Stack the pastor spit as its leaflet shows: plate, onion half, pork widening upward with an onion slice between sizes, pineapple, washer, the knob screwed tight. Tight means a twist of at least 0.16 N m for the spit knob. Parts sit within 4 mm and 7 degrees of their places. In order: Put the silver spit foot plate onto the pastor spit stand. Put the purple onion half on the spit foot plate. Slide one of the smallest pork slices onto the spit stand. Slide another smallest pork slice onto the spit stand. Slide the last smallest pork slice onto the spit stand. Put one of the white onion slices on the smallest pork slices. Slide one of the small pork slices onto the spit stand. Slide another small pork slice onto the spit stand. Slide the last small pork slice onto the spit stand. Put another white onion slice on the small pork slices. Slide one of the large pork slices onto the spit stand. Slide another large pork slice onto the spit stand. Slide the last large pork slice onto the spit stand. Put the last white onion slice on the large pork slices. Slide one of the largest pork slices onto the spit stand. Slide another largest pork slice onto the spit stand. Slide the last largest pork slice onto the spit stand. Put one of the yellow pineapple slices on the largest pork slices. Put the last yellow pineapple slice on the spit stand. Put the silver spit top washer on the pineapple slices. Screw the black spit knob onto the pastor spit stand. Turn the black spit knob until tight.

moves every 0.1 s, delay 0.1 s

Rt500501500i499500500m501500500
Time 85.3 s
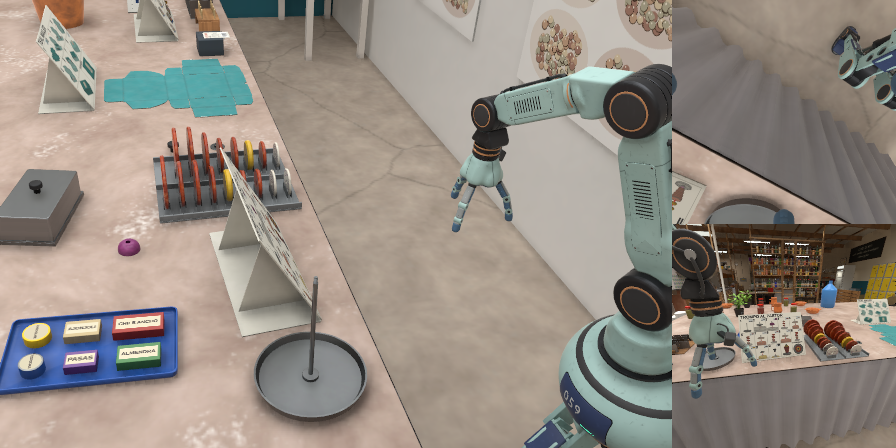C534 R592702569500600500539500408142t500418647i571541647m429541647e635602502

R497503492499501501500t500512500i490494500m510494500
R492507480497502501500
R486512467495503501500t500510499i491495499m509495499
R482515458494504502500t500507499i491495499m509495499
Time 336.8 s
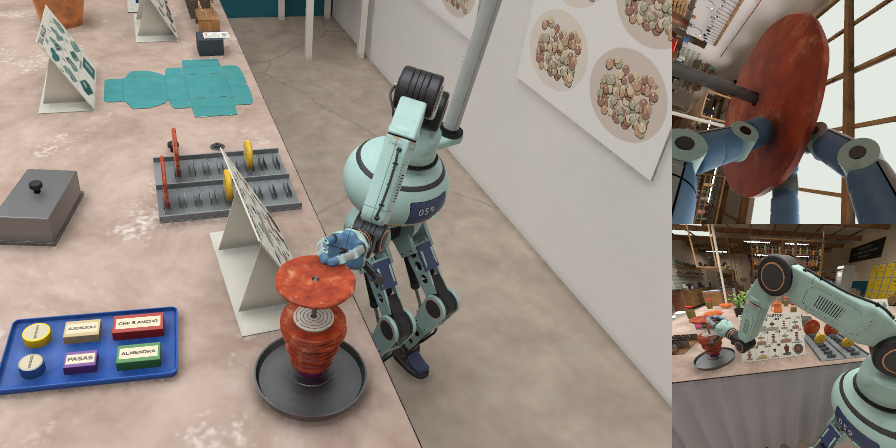C534 R508695503461468414515405529005t500483646i505504646m494504646e556646603

hold
R500501500500500500500
R501512500503500498500
R501523500506500497500
R501524500507500497500
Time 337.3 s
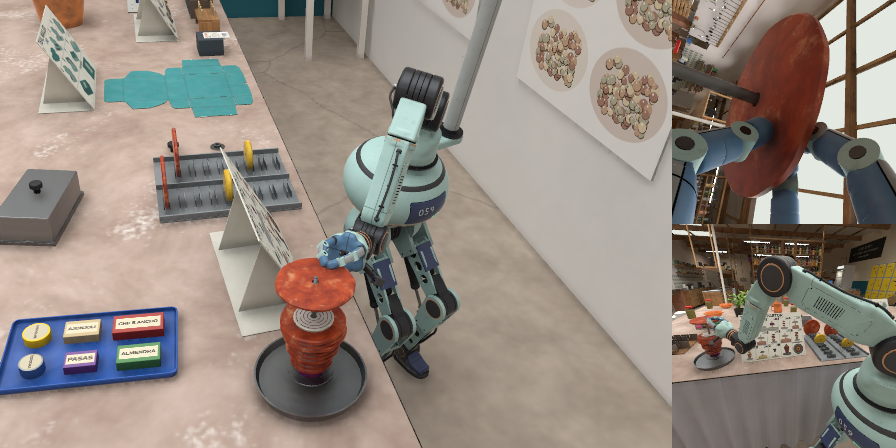C534 R508698503461470413513405527005t500483646i505504646m494504646e556646602

R501521500506500497500
R500512501
R500504501501500500500
hold
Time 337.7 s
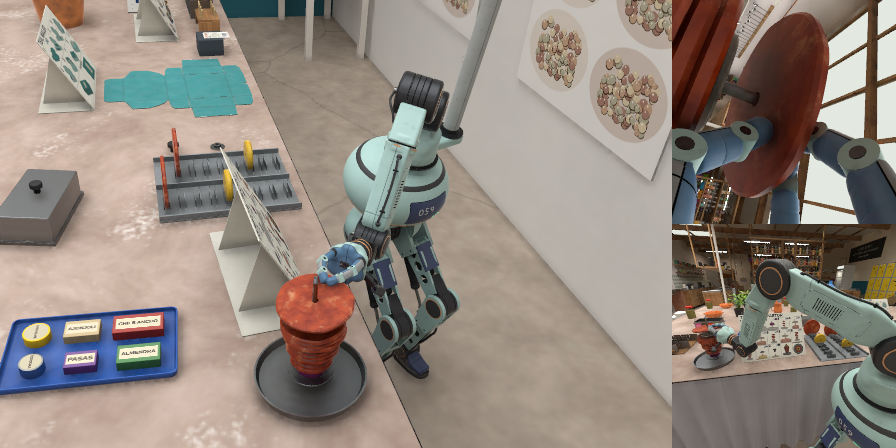C534 R508707503460479411510402519005t500483646i505504646m494504646e556648601

hold
R500501500507500497500
R500502499514500494500t500505498i496496496m504497496
R501502501516500493500t500498500i507503499m493503499
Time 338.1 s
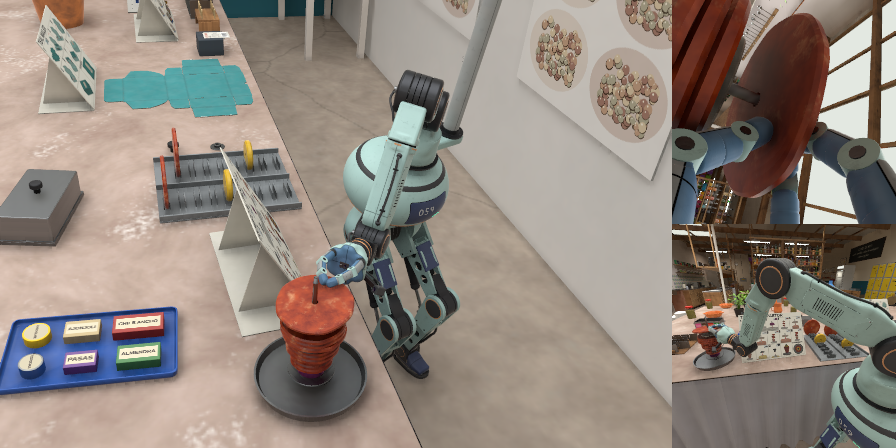C534 R508708503460484410508401514005t500483646i505504646m494504646e557646603

R502502503517500493500t500493500i515507500m486507500
R502501505517501493500t500493500i515508501m486507501
R502500506517501493500t500495500i511506501
R503499507518500492500t500498500
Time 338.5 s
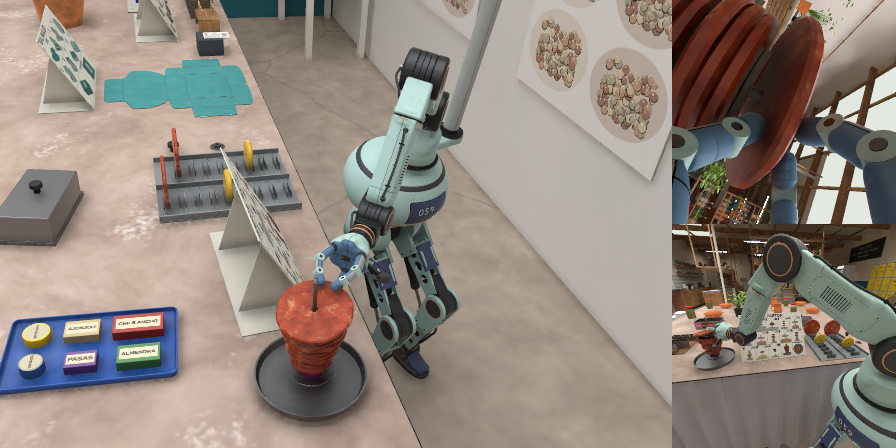C534 R509709504459510409497401490026t500476647i517510646m483510646e560635609

R504498510517500492500i501501500
R506498515515500494500
R509499520512500495500
R510499523507500497500t500502500
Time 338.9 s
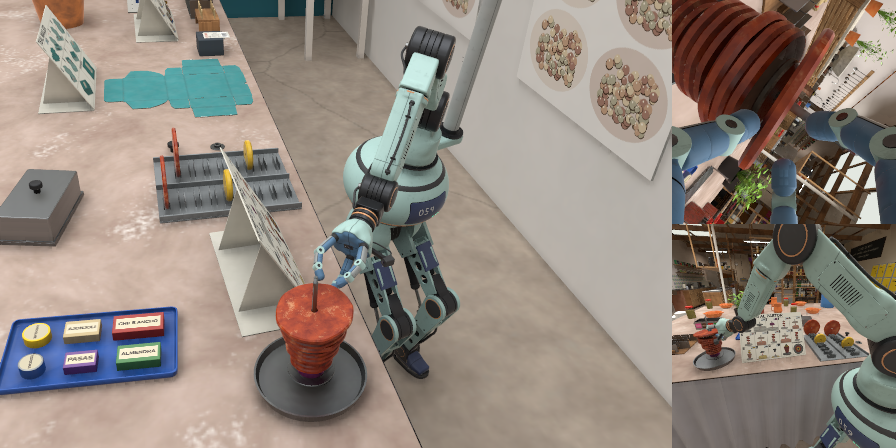C534 R511710508461536415486407467035t500473647i521513646m479512646e562625617

R508499525503501499500
R499500531505502499500
R489500538510504499500
R481500546513505498500
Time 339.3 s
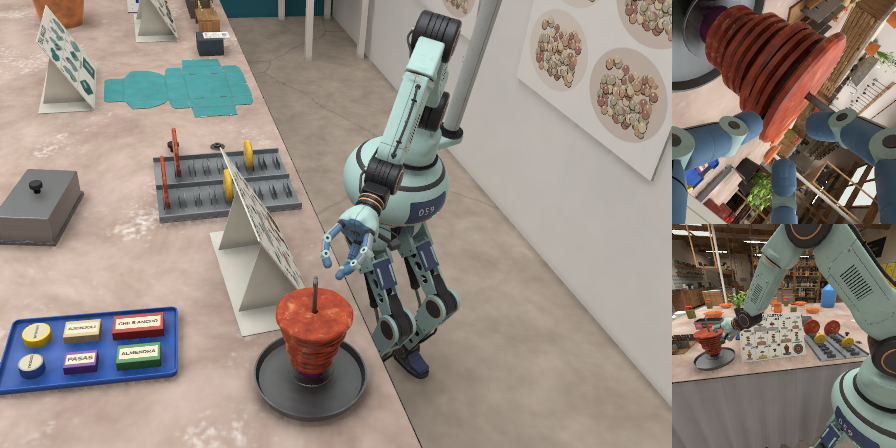C534 R513710523461546421482411457033t500475647i521513646m479512646e565616626

R477501551514506498500
R475501553515506499500
R475501553515506499500
R475500554514506498500
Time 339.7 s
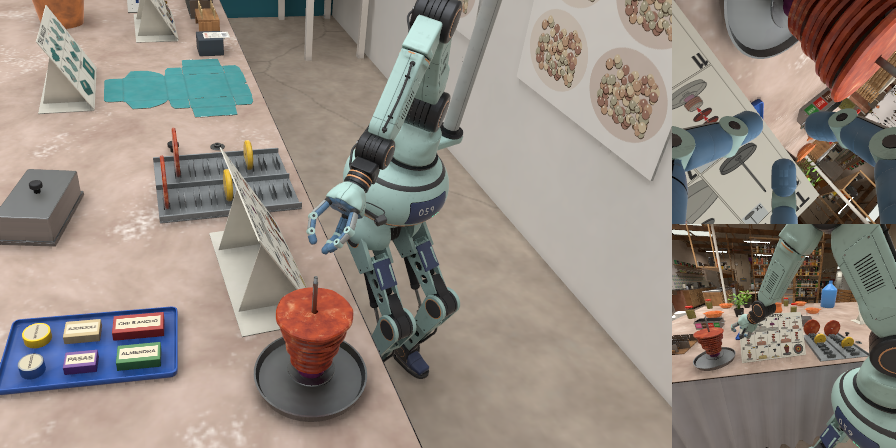C534 R503711546456562435476423441033t500475647i521513646m479512646e565609638

R475500555514506498500
R475500557515506498500
R476500556514506497500
R475500558514507496500
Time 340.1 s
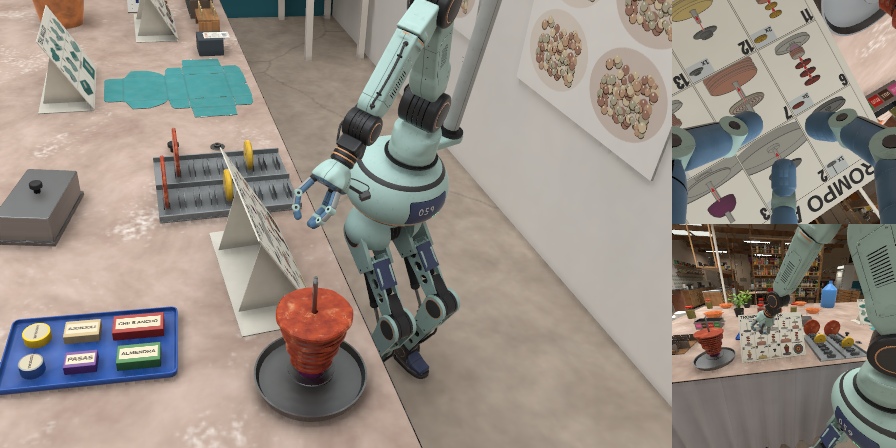C534 R494711570454576453468437429033t500475647i521513646m479512646e566604647

R475501559514506496500
R476501560514506495500
R477501559514507494500
R477501558514508493500
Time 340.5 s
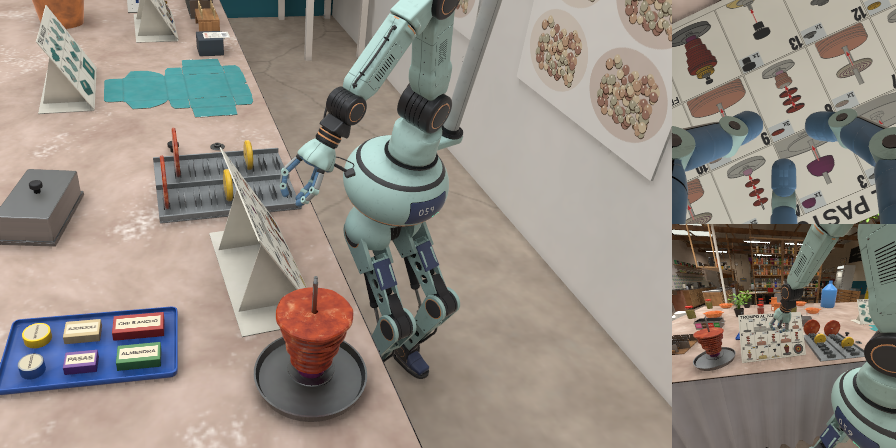C534 R487712593456585470459452422033t500475647i521513646m479512646e566602652

R477501556514508493500
R474500557513509491500
R472500556512509490500
R469500554511510488500
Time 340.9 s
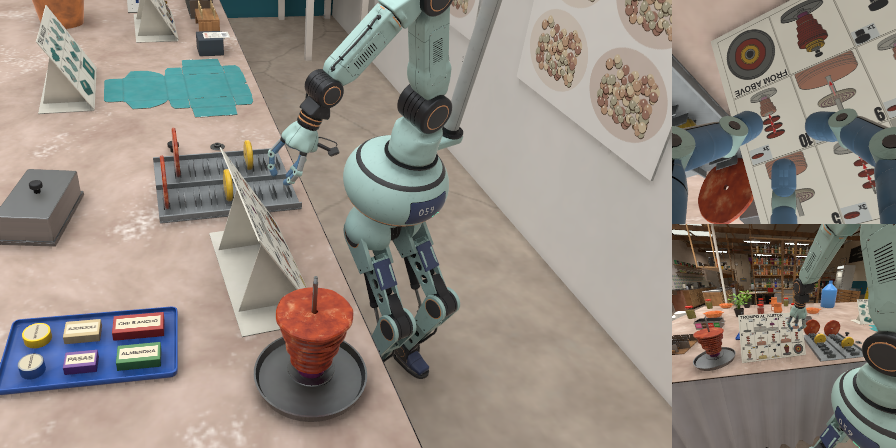C534 R477712619465593492446473421033t500475647i521513646m479512646e561601656

R466500551510511488500
R462500549508511488500
R458500546506511488500
R454501544503511489500
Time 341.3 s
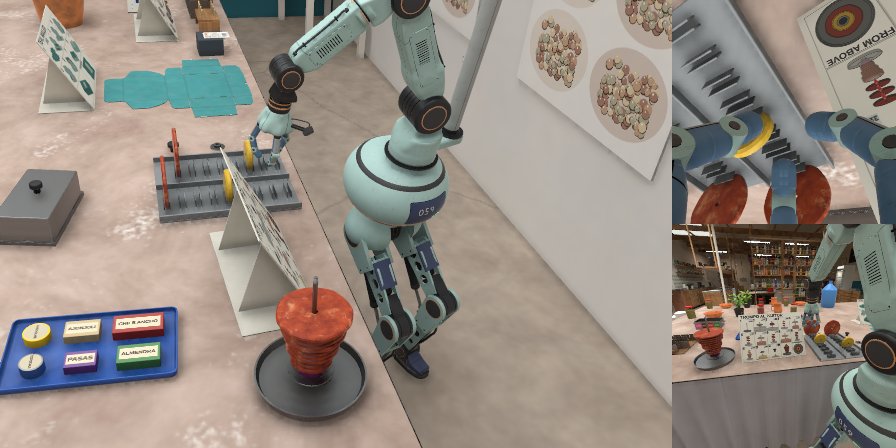C534 R464712642484598508431495428033t500475647i521513646m479512646e546605657

R451502542501511491500
R450503539500511493500
R450504536499510495500
R448505535498510497500
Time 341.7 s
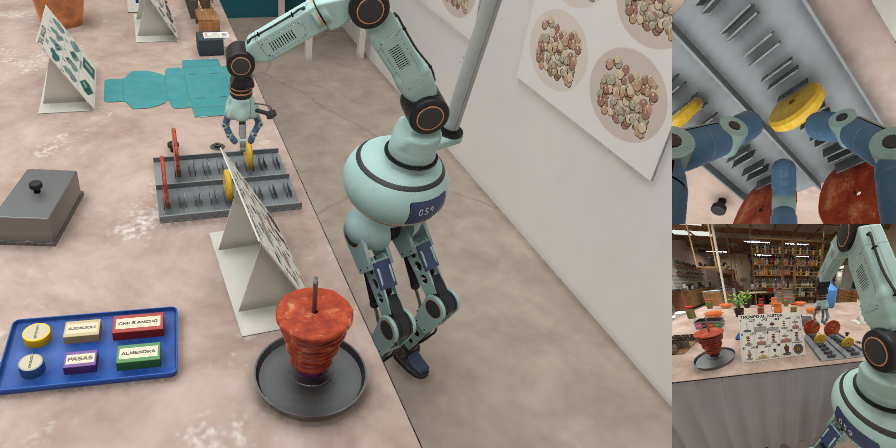C534 R444713661501599511420507440033t500475647i521513646m479512646e523615663

R448506533497509499500
R447507532496509501500
R447508531495510504500
R447508530495510507500
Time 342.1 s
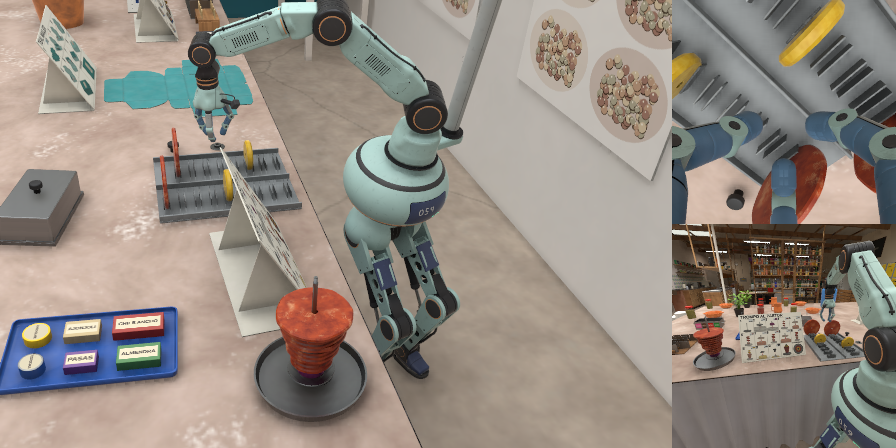C534 R419715678505600504412506453033t500475647i521513646m479512646e499636676

R447507529495510509500
R452506527495509511500
R459505524496508512500
R469503518497507510500
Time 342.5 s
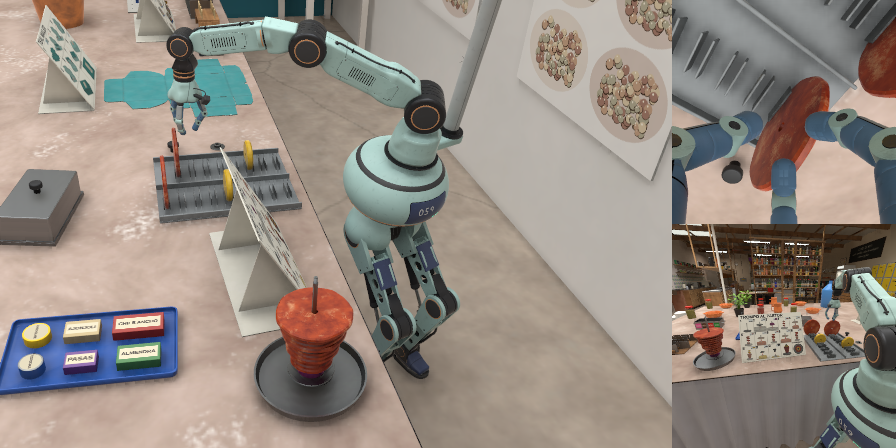C534 R400718690495600498406494465033t500475647i521513646m479512646e490651684

R478502512498505508500
R488501506
R496499501499501502500
R499500499
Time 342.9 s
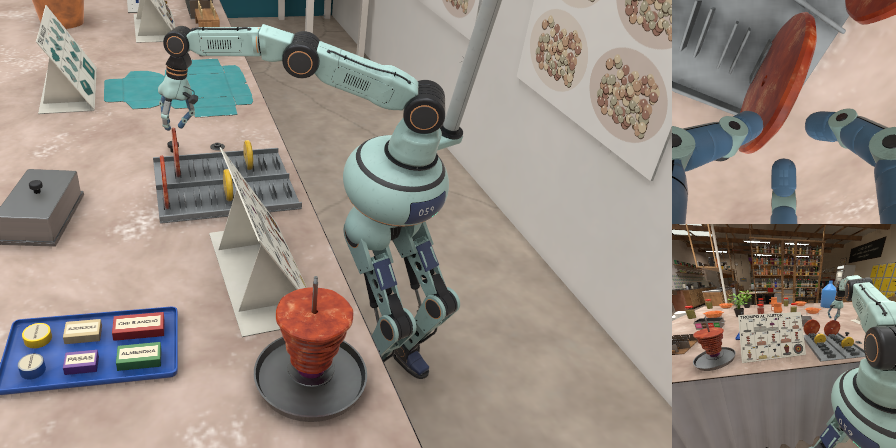C534 R390719696484599496405483473033t500475647i521513646m479512646e486659689

hold
hold
R500508500
R500516500
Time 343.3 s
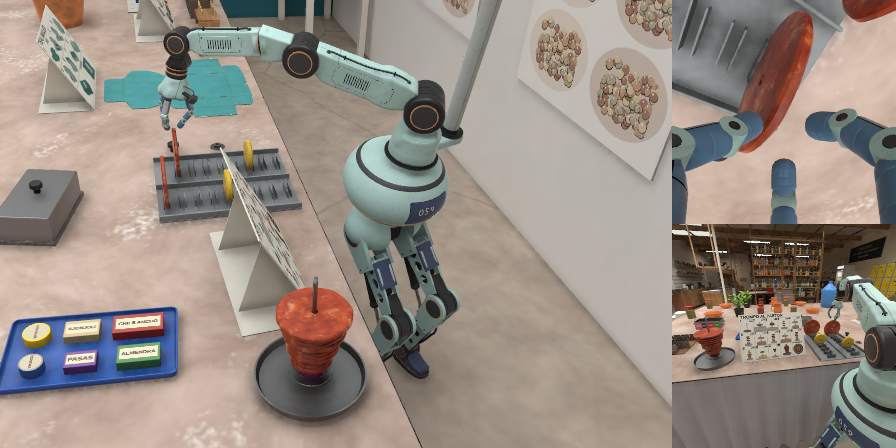C534 R390719696483598495405483473033t500475647i521513646m479512646e486659689

R500521500
R500522500
R500519500
R500514500501500501500
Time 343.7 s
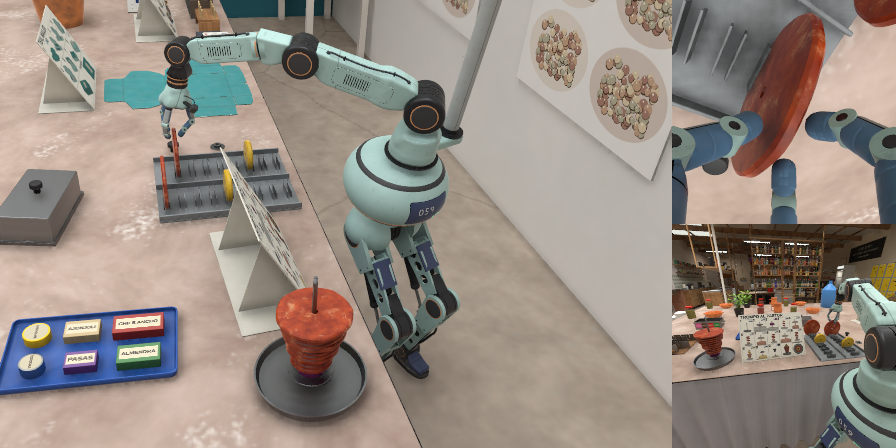C534 R390728696484599495405483473033t500475647i521513646m479512646e486660689

R500507500
hold
hold
Rt500505500i496497500m504498500
hold
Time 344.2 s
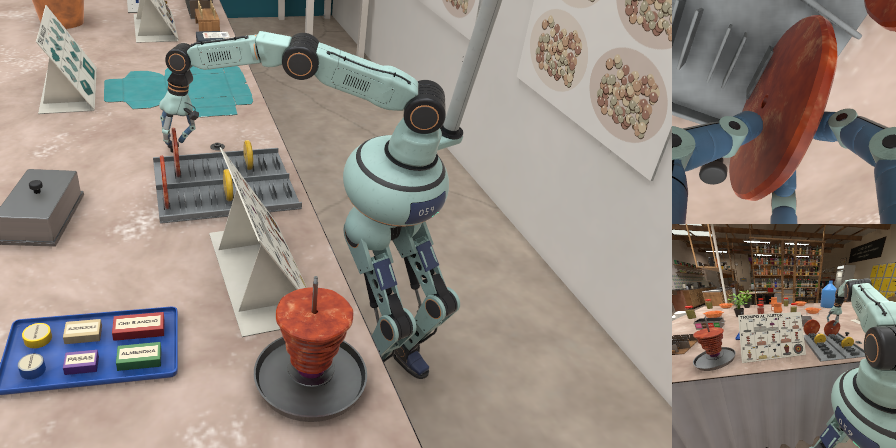C534 R389731696483598496405482473033t500475647i521513646m479512646e486660688

Rt500506500i496497500m504498500
Rt500505500i496497500m504498500
Rt500505500i496498500m504498500
Rt500506500i496498500m504498500
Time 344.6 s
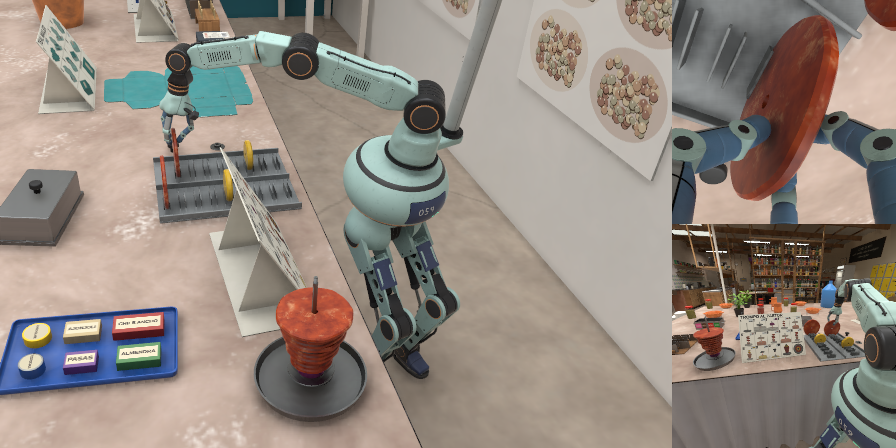C534 R389731696483598496405482473022t500482647i517509647m483510647e486660688

Rt500501500i495497500m504497500
Ri495497500m505497500
R500501500t500499499i494496499m505496499
Ri494496499m505496499
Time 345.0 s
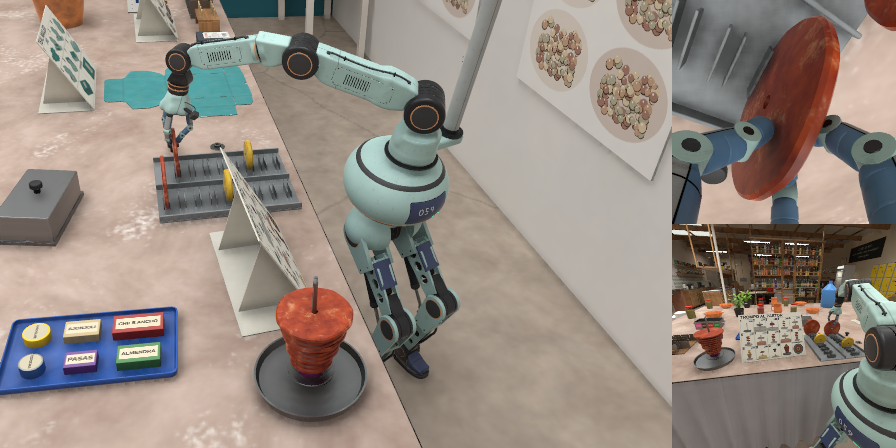C534 R389731696483598496405482473015t500483648i512508648m488508647e486660688

Ri494496499m505496499
Ri495496499m505497499
Ri495496499m505497499
Rm505496499
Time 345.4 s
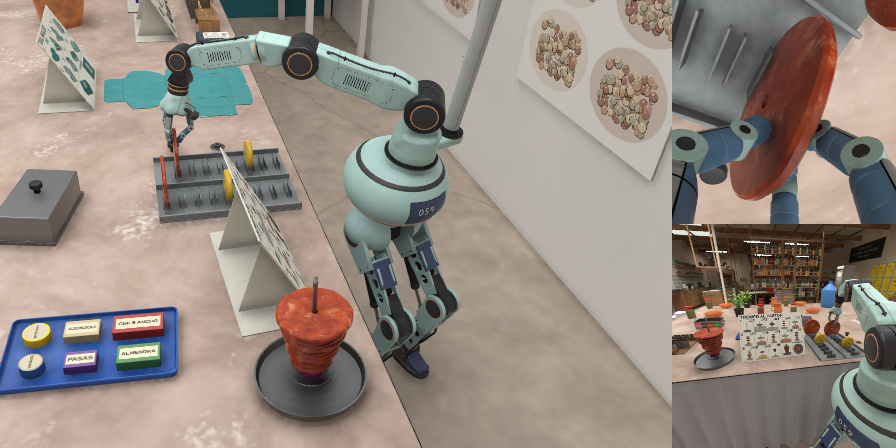C534 R389731696483598496405482473009t500482647i508505648m491506647e486660688

Rt500505498i495496497m504497497
Rt500508497i491494494m508495495
Rt500511495i488492491m511493492
hold
R500493500
R500482500i489493493
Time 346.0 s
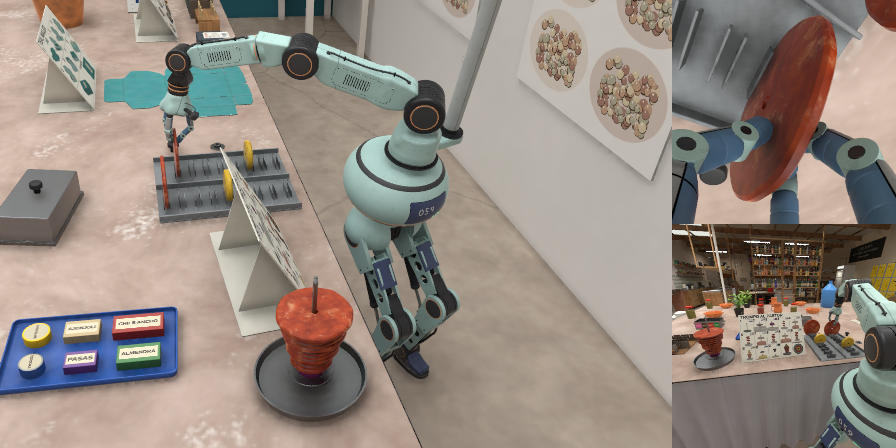C534 R390731696483598496405482473005t500483647i506504647m494504646e486660688

R502470495499500499500
R505459487
R510458474
R516466459499501500500
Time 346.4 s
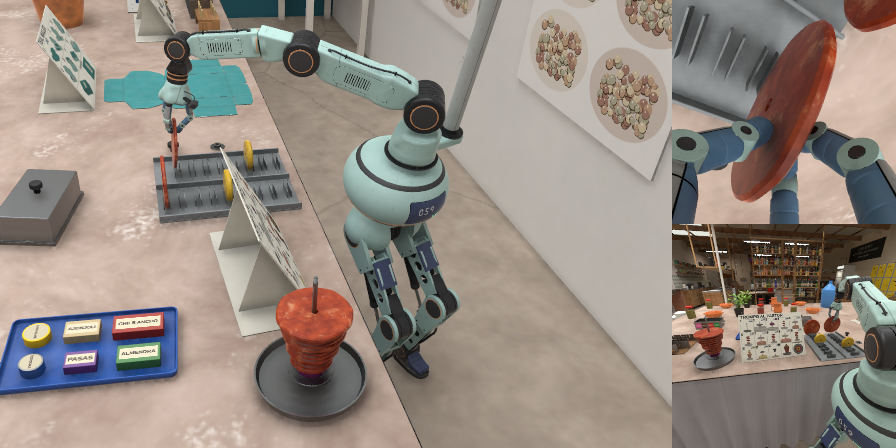C534 R391717692483598495405483473005t500483647i506504647m494504646e489653686

R519470449498502502500
R519471446498502504500
R519471447498501507500
R520473449498501509500
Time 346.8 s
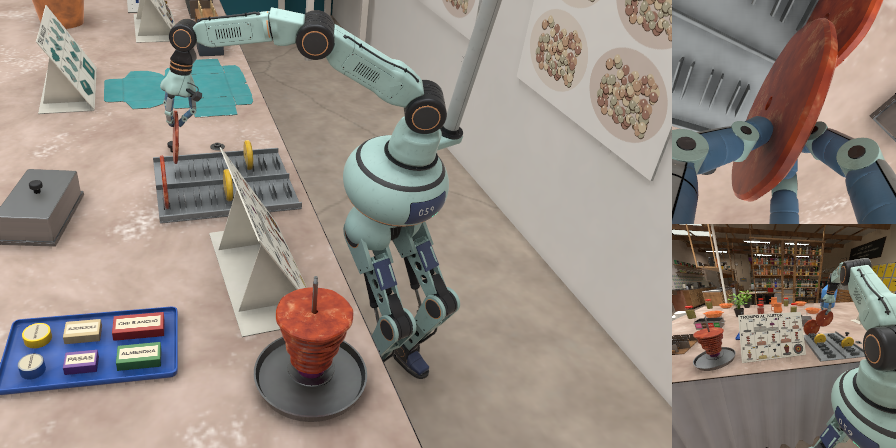C534 R397705672480598493405479476005t500483647i506504647m494504646e497639676

R522474448497500511500
R523475447496500512500
R524477447495499513500
R526479448495499514500
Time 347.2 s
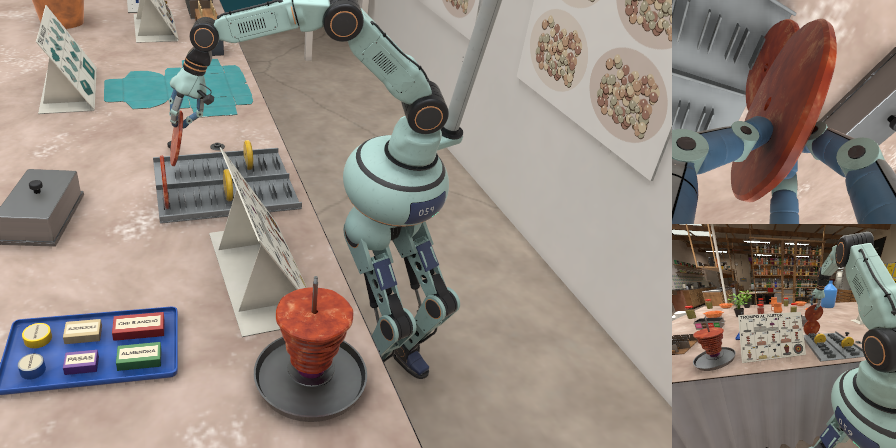C534 R406694649464593490410463478005t500483647i506504647m494504646e513622665

R529481448494499514500
R530484448493498514500
R531486449493497514500
R532488450493496514500
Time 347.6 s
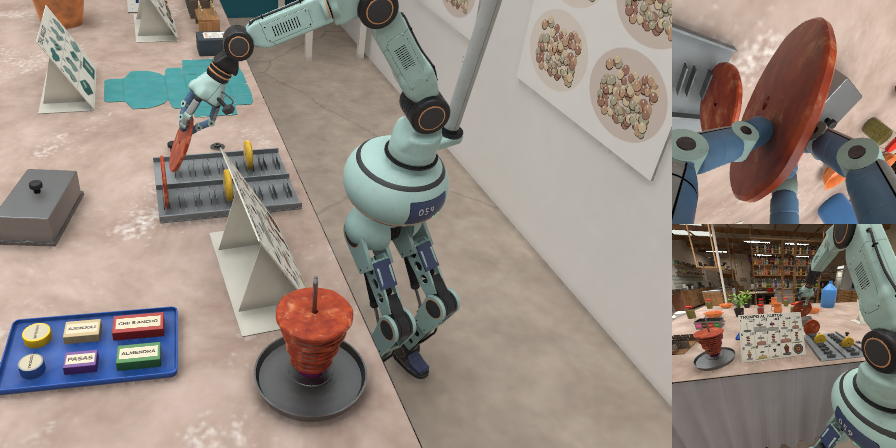C534 R417686625445581482421442480005t500483647i506504647m494504646e532611657

R534490449492495515500
R534491450491495514500
R535492450491494514500
R535493450491494514500
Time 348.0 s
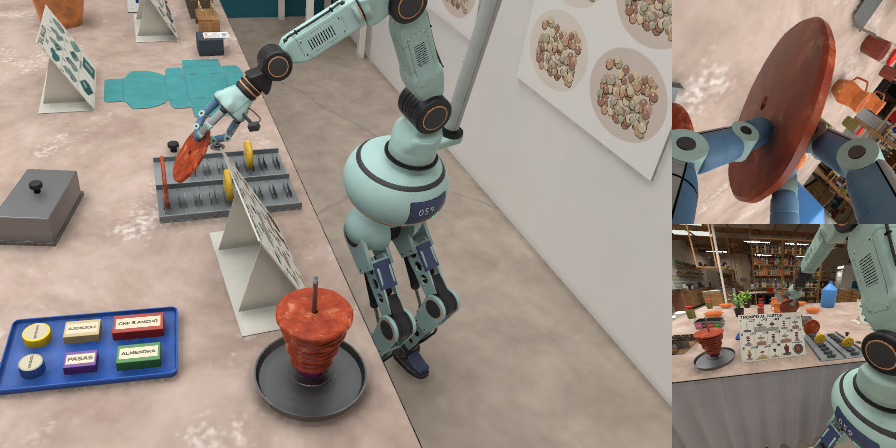C534 R431681602430565469437424483005t500483647i506504647m494504646e547606653

R536493449490493514500
R536493450490492513500
R537495450490491513500
R537497452490491512500
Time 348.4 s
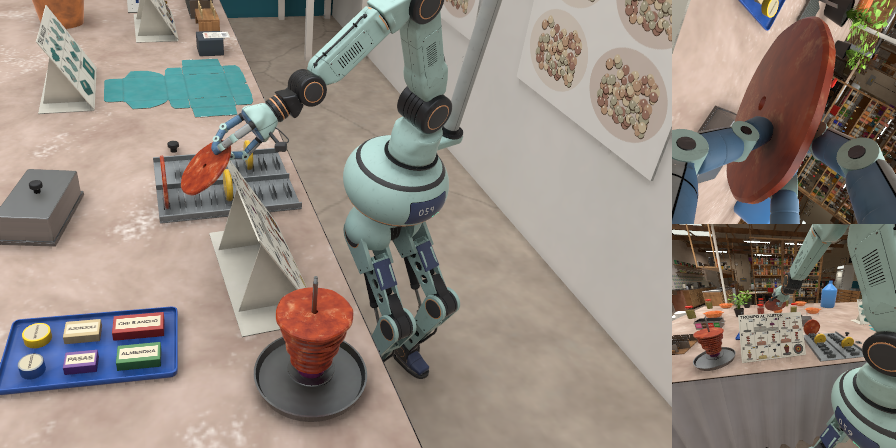C534 R445678580423544454456411489005t500483646i506504647m494504646e556605649

R537498452490491512500
R536499454491490512500
R537501454491490512500
R538503454491489511500
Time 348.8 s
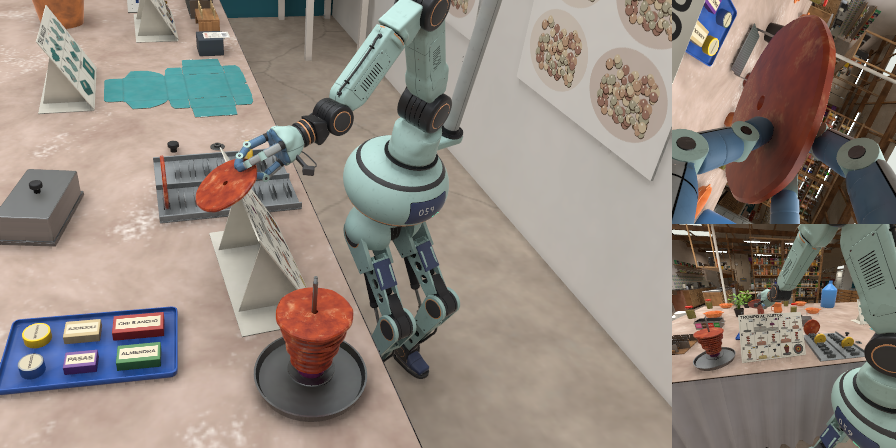C534 R461676558423522440474404497005t500483646i506504647m494504646e558607642

R538505455491489511500
R539507456491489511500
R539509456491488511500
R538510457492488510500
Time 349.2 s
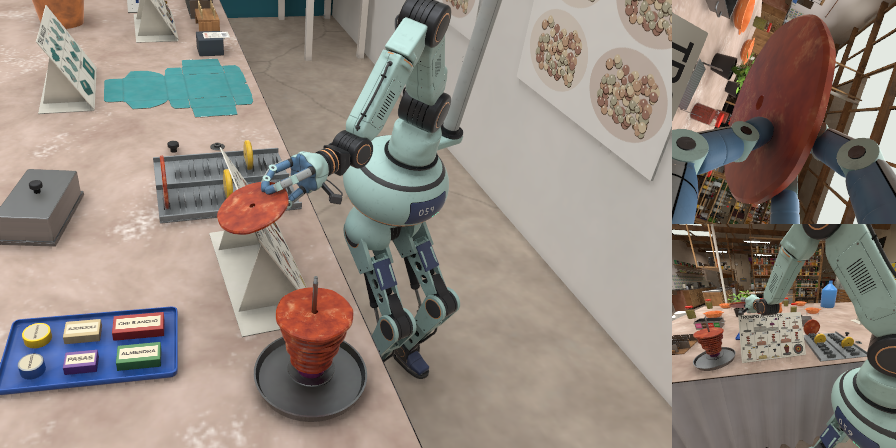C534 R478678537432502427490401507005t500483646i506504647m494504646e559614630

R538512457492488510500
R538513457492488511500
R535514459492489511500
R531513462492490510500
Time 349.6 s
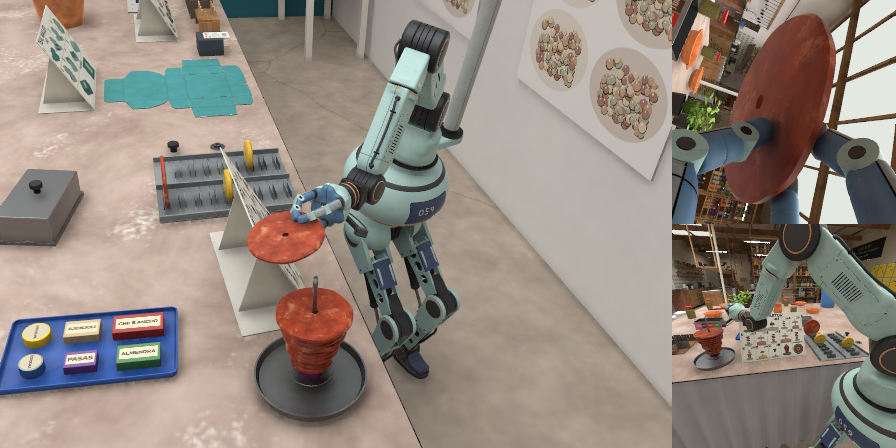C534 R497683515448481416505402519005t500483646i506504647m494505646e558630613

R524510470493492508500
R517507478495494506500
R509504488497496504500
R504502495
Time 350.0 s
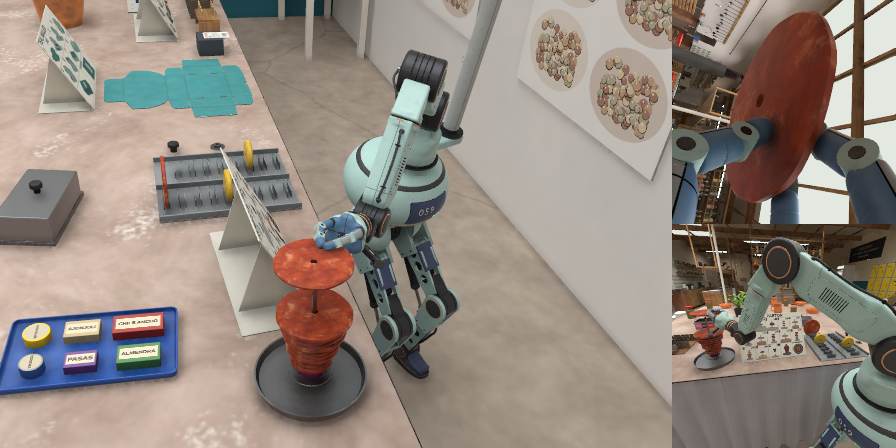C534 R507687504459470414512405528005t500483646i506504647m494505646e558639607

hold
hold
hold
R499499500499500500500
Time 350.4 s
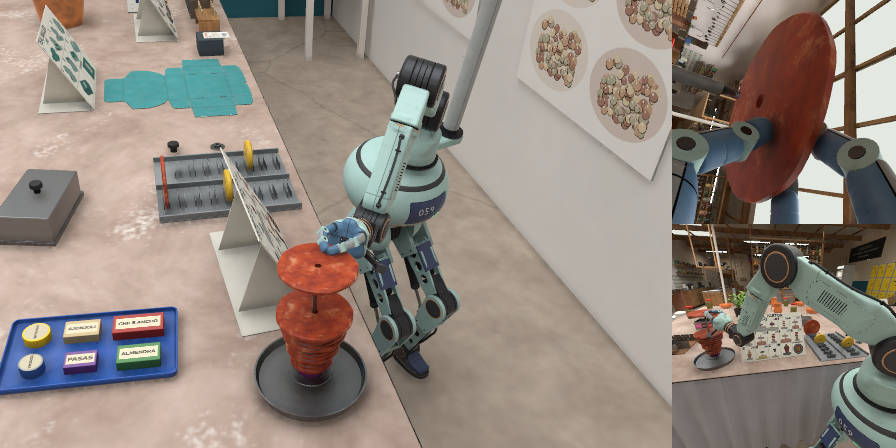C534 R508687502461468413513405529005t500483646i506504647m494505646e558640606

R499500500
R499502500500500500500
R499504500501500500500
R499505500
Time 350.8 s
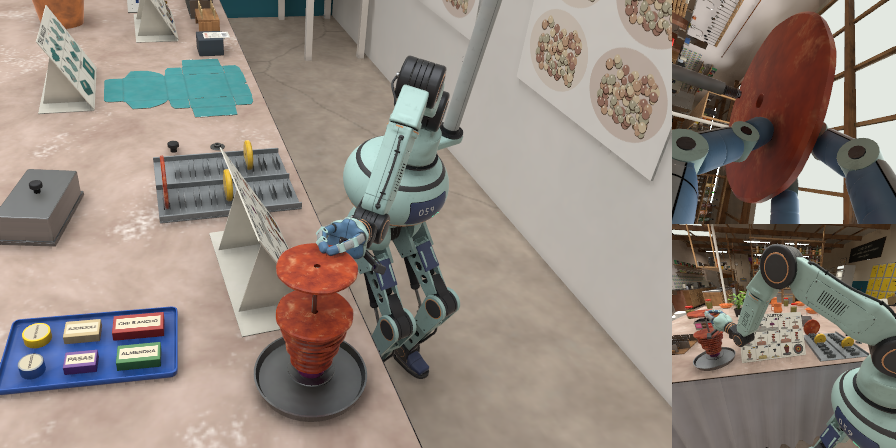C534 R507688502461468413513405529005t500483646i506504647m494505646e557641606

R499505500501500500500
R500504500
R500505500
R500505500
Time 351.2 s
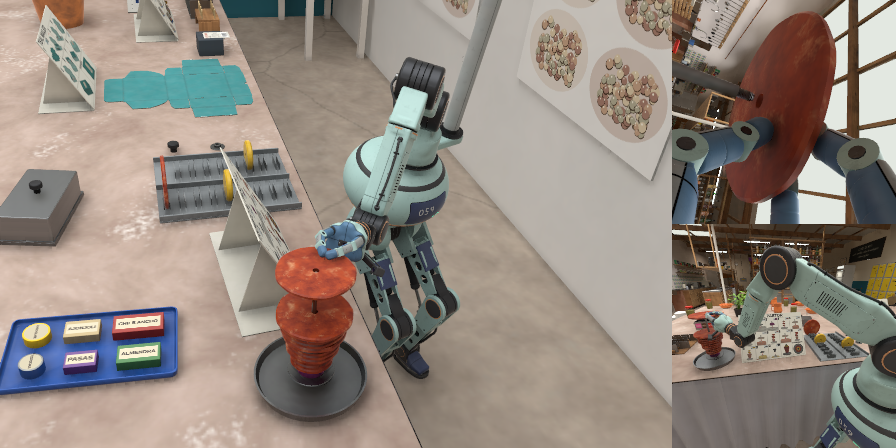C534 R507690502461470413513405527005t500483646i506504647m494505646e557641605

R500505500
R500506500
R500506500
R500505500
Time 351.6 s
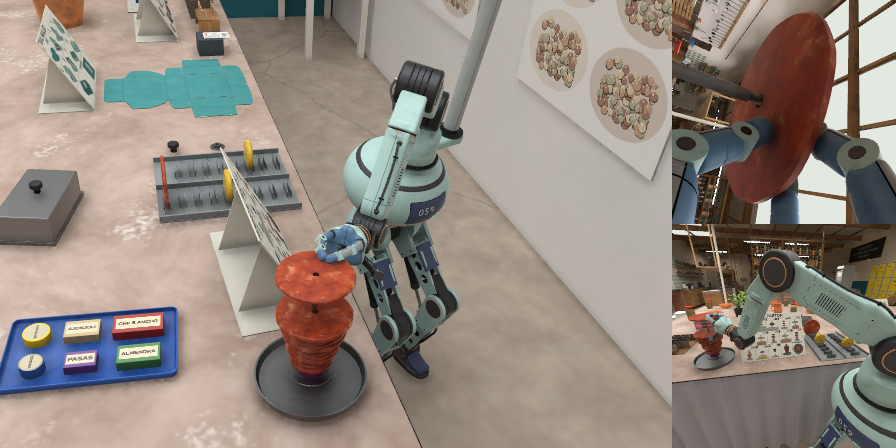C534 R507693502461470413513405527005t500483646i506504647m494505646e556643604

R500504500
R500504500
R500503500
hold
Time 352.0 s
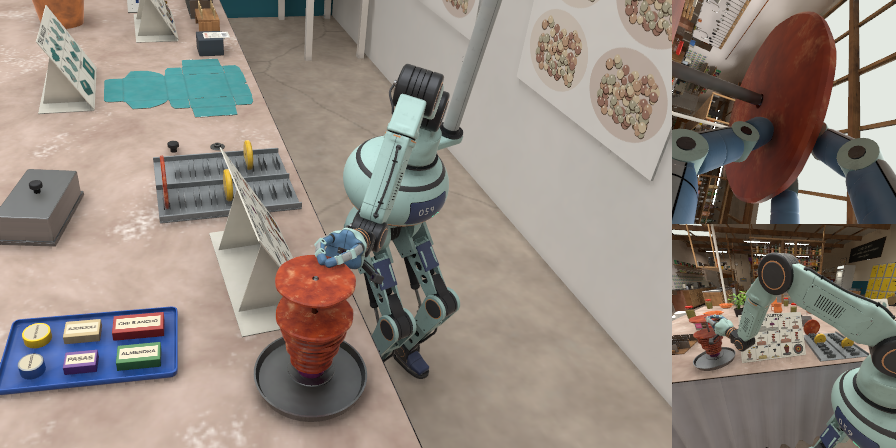C534 R507695502461470413513405527005t500483646i506504647m494505646e556645603

R500500500
hold
hold
R500502500503500499500
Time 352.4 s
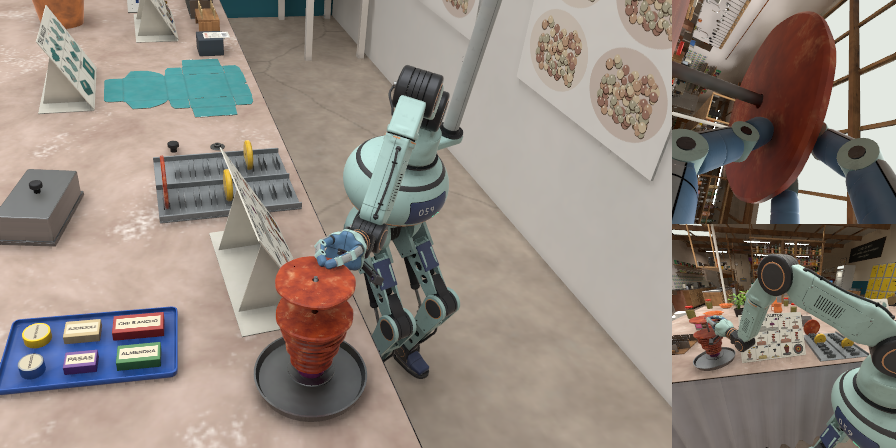C534 R507695502461470413513405527005t500483646i506504647m494505646e556645603

R501505500506500498500
R501506500507500497500
R501506500507500497500
R500503500505500498500
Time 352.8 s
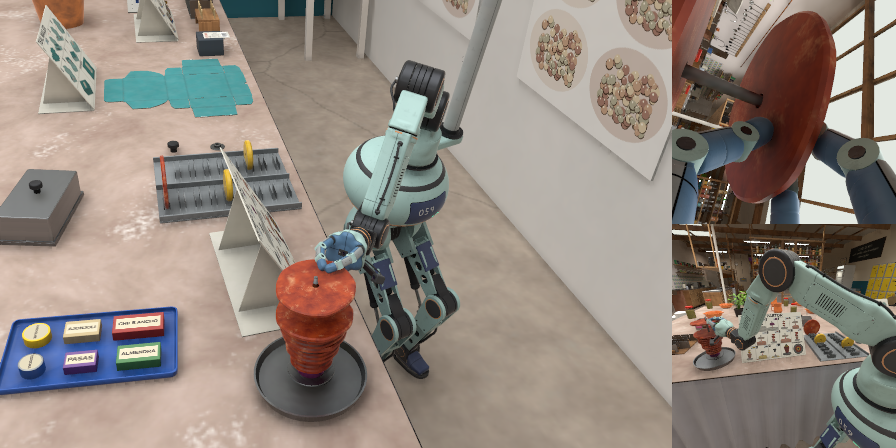C534 R507698502460479411509402519005t500483646i506504647m494505646e557643604

hold
hold
R500503500507500497500
R501506500514500494500t500507497i493495494m506495495
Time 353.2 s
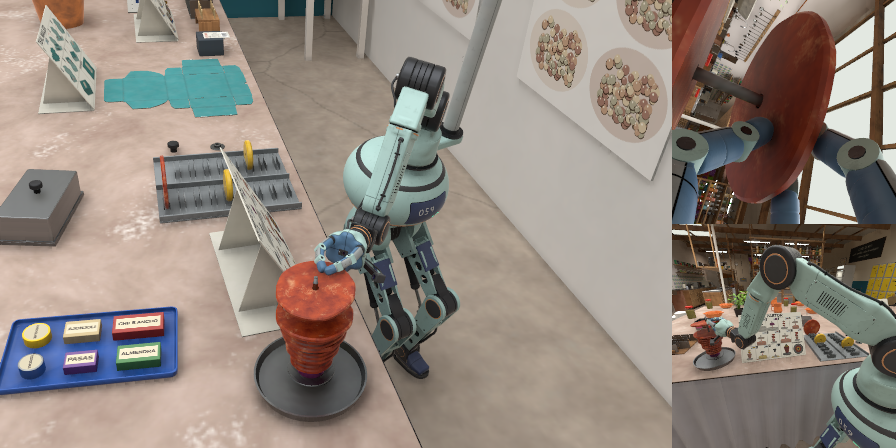C534 R507700502460487409506401511005t500483646i506504647m494505646e558640606

R501507501516500493500t500500499i503501498m496501499
R501507502517500493500t500494500i513506500m487506500
R502507505517500493500t500493500i515508501m486507501
R503507506517500492500t500494500i513507501m488506501
